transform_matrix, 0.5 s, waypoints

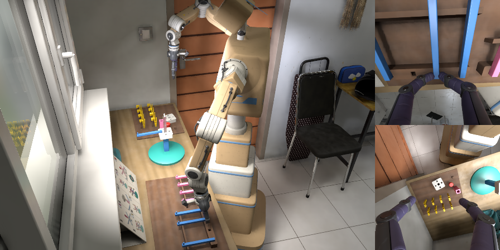R 406 -239 350, 0 0 -100, -12 99 0, 90, tips 0 -53 146, 0 53 147. L 71 549 50, -14 -6 -99, 42 -91 0, 7, tips 0 10 146, 0 -13 146. Base. Camera -57 1467 1177, 18 -80 -57, -98 -22 -1
right matrix: -0.992 -0.123 0.000 0.406 -0.123 0.992 0.004 -0.239 -0.001 0.004 -1.000 0.350; gripper: 0.090; thumb: 0.000 -0.053 0.146; index: 0.000 0.053 0.147
left matrix: 0.898 0.415 -0.144 0.071 0.411 -0.910 -0.063 0.549 -0.157 -0.003 -0.988 0.050; gripper: 0.007; thumb: 0.000 0.010 0.146; index: 0.000 -0.013 0.146
base: 0.000 0.000 0.000

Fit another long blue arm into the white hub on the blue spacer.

right matrix: -0.992 -0.124 0.000 0.406 -0.124 0.992 0.006 -0.239 -0.001 0.006 -1.000 0.349; gripper: 0.091; thumb: 0.000 -0.054 0.146
left matrix: 0.898 0.415 -0.144 0.071 0.410 -0.910 -0.063 0.549 -0.157 -0.003 -0.988 0.065; gripper: 0.000; thumb: 0.000 -0.020 0.127; index: 0.000 0.031 0.115
